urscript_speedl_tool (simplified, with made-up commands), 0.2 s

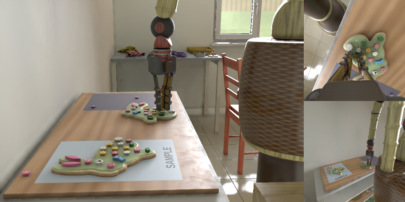R 35 305 1112, 0 100 0, -84 0 -54, 16. Base. Camera 353, 0 25 97, 100 1 0

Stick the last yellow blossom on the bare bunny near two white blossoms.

speedl(in_tool([-0.001, 0.002, 0.001, 0.00, 0.00, 0.00]), a=5)
rq_move(197)
set_base([0.000, 0.000, 0.00])
